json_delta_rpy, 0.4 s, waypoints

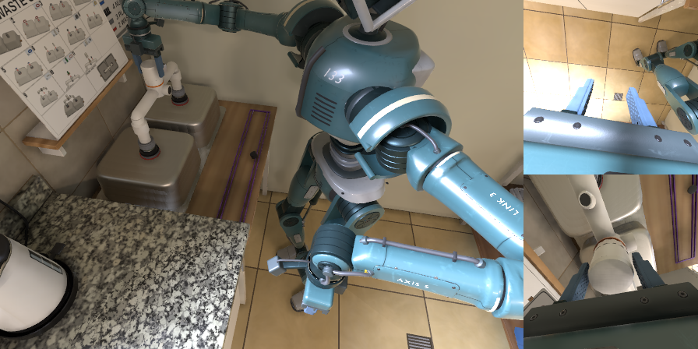R 520 -439 370, 0 1 -100, -84 55 0, 66. L 246 376 300, 0 -1 -100, -52 -85 0, 53. Base. Camera 416 543 927, -19 -62 -77, -96 27 2

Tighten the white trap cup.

{"right": {"position": {"x": 0.1, "y": 0.0, "z": 1.0}, "rotation": {"roll": 0.0, "pitch": -0.1, "yaw": 48.4}, "grip": 0.64}, "left": {"position": {"x": -0.1, "y": -0.1, "z": -0.1}}, "base": {"forward": -0.1, "left": -0.1, "turn_left": 0.0}}
